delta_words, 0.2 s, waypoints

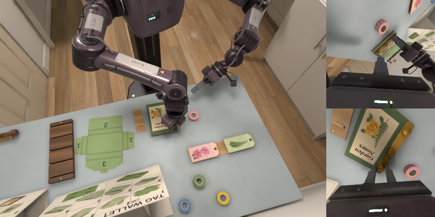R 20 810 353, -1 100 0, 68 1 73, 27. L 111 744 489, -73 59 -35, -19 -66 -73, 0. Base. Camera 849, -3 88 47, 100 4 0

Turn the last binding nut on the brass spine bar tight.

R right 0 ccw 27 L right 0 tipaway 0 B500500500
